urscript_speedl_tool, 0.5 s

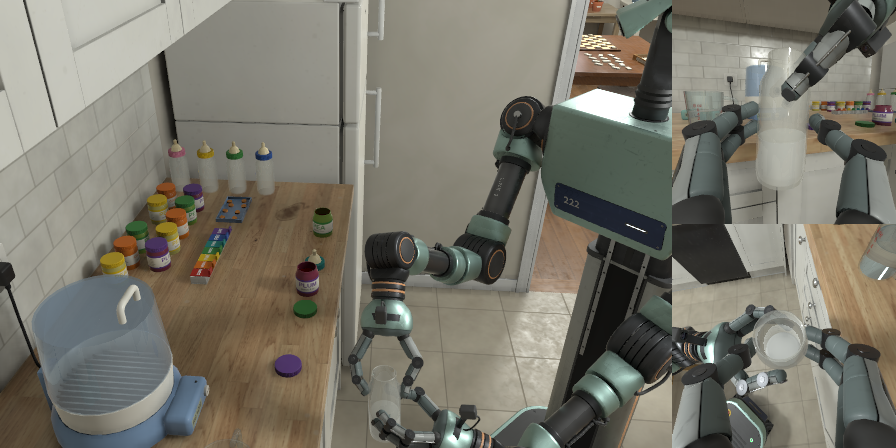R 78 742 707, -8 73 -68, -98 6 17, 48, tips 0 -36 145, 12 29 146, -12 29 146. L 88 777 697, -90 -32 29, 29 5 96, 55, tips 0 37 145, 12 -35 147, -12 -35 147. Camera 1753, 0 51 86, 100 0 0

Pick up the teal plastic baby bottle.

speedl(in_tool([0.000, 0.000, 0.000, 0.00, 0.00, 0.00]), a=5) # right
rq_move(189) # right
set_thumb([0.000, 0.000, 0.000]) # right
set_index([0.000, 0.000, 0.000]) # right
set_middle([0.000, 0.000, 0.000]) # right
speedl(in_tool([0.000, 0.000, 0.000, 0.00, 0.00, 0.00]), a=5) # left
rq_move(186) # left
set_thumb([0.000, -0.034, -0.009]) # left
set_index([0.000, 0.025, -0.008]) # left
set_middle([0.000, 0.027, -0.008]) # left
